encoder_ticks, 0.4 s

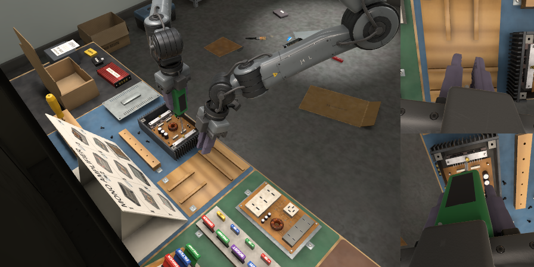R joints -4 2 -50 98 -21 -95 -18, 247 55 204, -1 -1 -100, 100 -2 -1, 46. L joints -23 36 -33 108 -4 -52 40, 276 209 133, 33 -7 -94, -20 -98 0, 17. Torso joints 767. Base. Camera 645 677 868, -40 -53 -75, -74 66 -7
2006,2069,1484,3158,1809,970,1843,46,1791,2454,1672,3277,2003,1453,2499,17,767,0,0,2048

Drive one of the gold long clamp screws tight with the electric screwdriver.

2004,2072,1486,3159,1813,978,1848,37,1792,2454,1672,3276,2003,1454,2499,17,768,0,0,2048
